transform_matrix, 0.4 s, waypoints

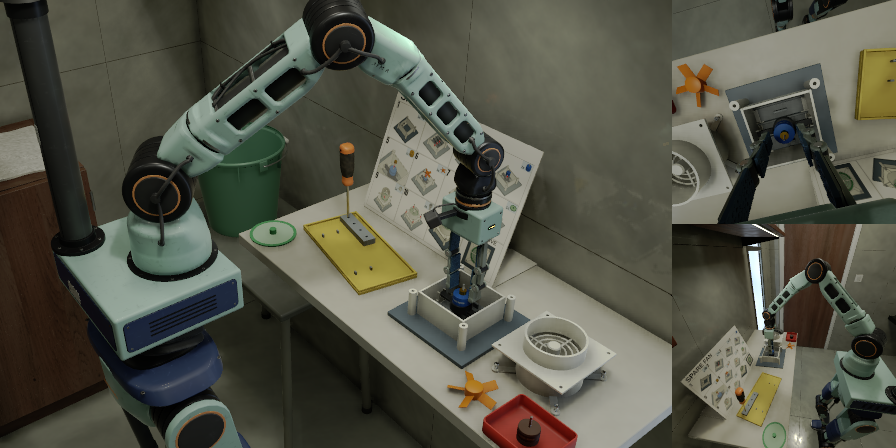R 506 -225 91, 0 0 -100, -2 100 0, 44. Base. Camera -381 -992 955, 51 67 -54, 80 -61 0
matrix: -1.000 -0.024 0.003 0.506 -0.024 1.000 0.000 -0.225 -0.003 0.000 -1.000 0.091; gripper: 0.044
base: 0.000 0.000 0.000

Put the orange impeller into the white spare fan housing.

matrix: -1.000 -0.026 0.002 0.506 -0.026 1.000 -0.001 -0.225 -0.002 -0.001 -1.000 0.098
